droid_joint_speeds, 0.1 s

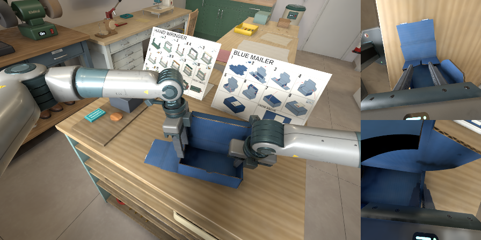R joints 92 38 -105 121 -114 77 -92, 585 -164 27, 31 -2 -95, -3 -100 1, 8. L joints 86 30 -88 106 -90 79 -16, 572 48 71, 0 -21 -98, 100 -4 0, 52. Torso joints 711. Base. Camera 188 2 576, 71 12 -69, 22 -97 6

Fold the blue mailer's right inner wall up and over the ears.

[0.00, 0.00, 0.00, -0.01, 0.00, 0.00, 0.00, 1.00, -0.01, 0.01, 0.00, 0.01, -0.01, -0.01, 0.00, 0.59, -0.001, 0.000, 0.000, 0.00]
